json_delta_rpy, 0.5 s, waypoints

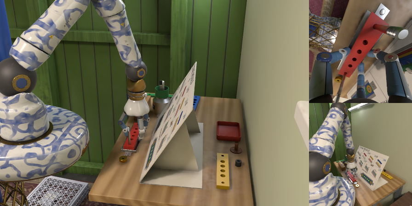R 335 277 27, -1 0 -100, 100 0 -1, 42, tips 0 -36 147, 22 14 145, -21 14 145. Base. Camera 586 -807 669, -15 89 -42, 99 17 0

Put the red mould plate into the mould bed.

{"arm": {"position": {"x": -0.2, "y": -0.1, "z": 0.3}, "grip": 0.43, "thumb": {"thumb_x": 0.0, "thumb_y": -8.6, "thumb_z": -0.3}, "index": {"index_x": 10.7, "index_y": 5.7, "index_z": 0.5}, "middle": {"middle_x": -11.8, "middle_y": 5.5, "middle_z": 0.5}}}
